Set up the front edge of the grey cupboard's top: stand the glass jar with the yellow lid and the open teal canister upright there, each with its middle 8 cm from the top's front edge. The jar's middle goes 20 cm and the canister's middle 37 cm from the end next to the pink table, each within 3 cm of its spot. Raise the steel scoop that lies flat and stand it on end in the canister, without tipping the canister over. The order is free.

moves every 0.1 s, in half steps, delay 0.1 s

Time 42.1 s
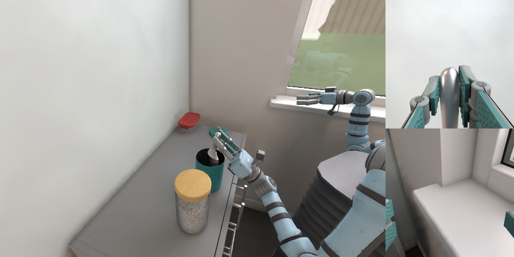C531 R649581464443530577580500559120e691620401 L526585371430437533538506592021e581627294

L504524500498500502500
hold
L498508500
hold
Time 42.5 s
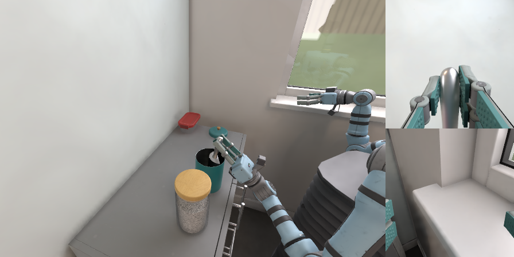C531 R649581464443530577580500559120e692620401 L528588371431436533538507592021e584628294

L496508498
L498502500500500500500
hold
hold
hold
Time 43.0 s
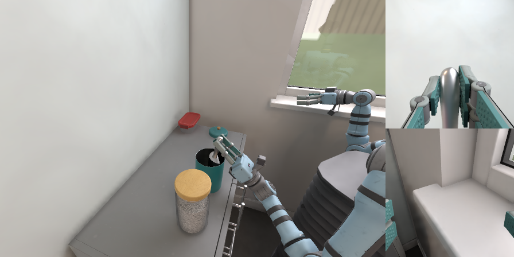C531 R649581464443530577580500560120e692620401 L528588371431436534538507592021e585629294

L500500500
L498500500
hold
hold
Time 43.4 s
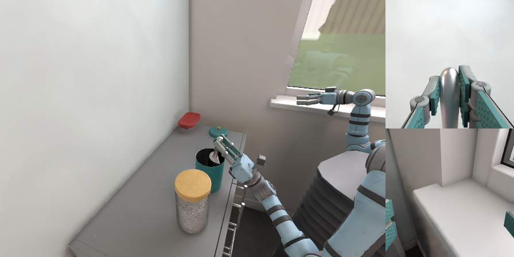C531 R649581464443530577580500560120e692620401 L528588371431436534538507592021e585629294

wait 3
L500500500
hold
L500500500500500500540
L500500500500500500540
L500500500500500500540
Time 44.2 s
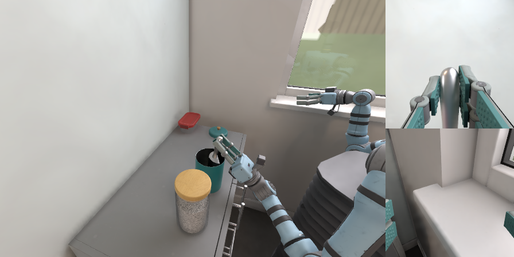C531 R649581464443530577580500560120e692620401 L528588371431436534538507592021e585629294

L500500500500500500530
hold
hold
hold
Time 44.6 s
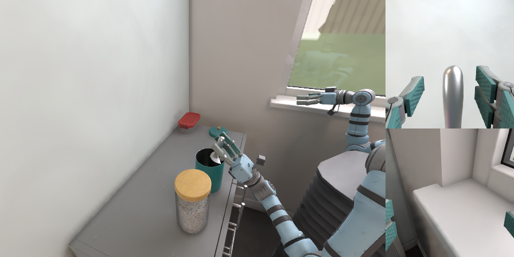C531 R649581464443530577580500560120e692620401 L528588371431436534538507592061e585629294

hold
L523500486500500498500
L549500473
L570494462
L580488459
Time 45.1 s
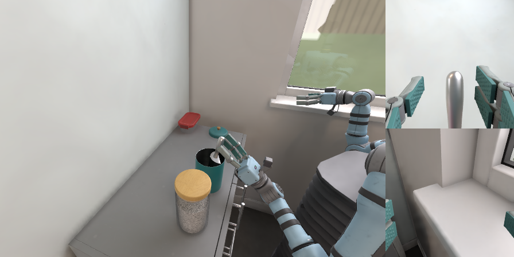C531 R649581465443530577580500559120e692620401 L534588367430437534538507592061e589629291

L576484462
L567484467
L540488480
hold
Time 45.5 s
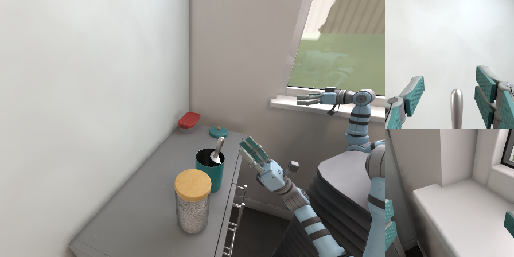C531 R649581464443530577580500559120e691620401 L549586360429438534538507592061e605630284

hold
hold
hold
hold
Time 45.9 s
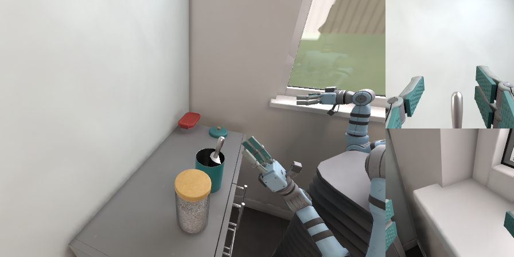C531 R649581464443530577580500560120e692620401 L550585360430437534538507592061e607630283

hold
hold
hold
hold
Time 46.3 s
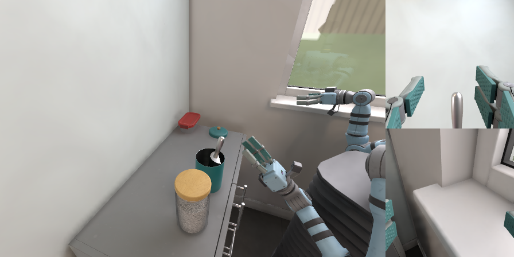C531 R649581464443530577580500560120e692620401 L550585360430437534538507592061e607630283

hold
hold
hold
hold
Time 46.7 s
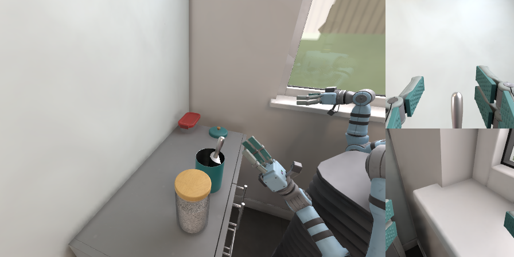C531 R649581464443530577580500560120e692620401 L550585360430437534538507592061e607630283

done
